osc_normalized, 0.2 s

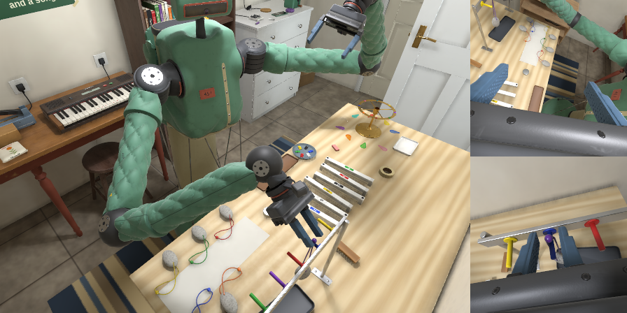R 880 -192 1122, 77 14 -62, 18 -98 0, 29. L 523 186 1376, 11 -78 -62, -96 -25 14, 110. Camera 1071 -555 1718, -60 43 -68, 58 81 0

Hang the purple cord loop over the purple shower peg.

[0.012, 0.005, -0.014, 0.000, 0.000, 0.000, 0.53, 0.000, 0.000, 0.000, 0.000, 0.000, 0.000, -1.00]
